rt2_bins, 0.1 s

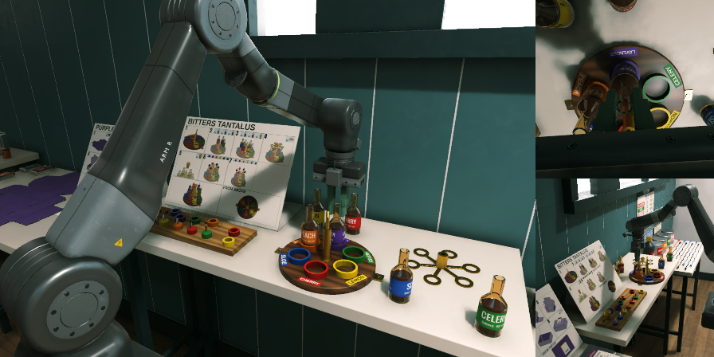R 622 -184 114, 0 0 -100, 0 -100 0, 17. Base. Camera -147 -441 494, 81 47 -35, 49 -87 -2

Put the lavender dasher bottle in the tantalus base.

0 128 128 128 128 128 128 167 128 128 128
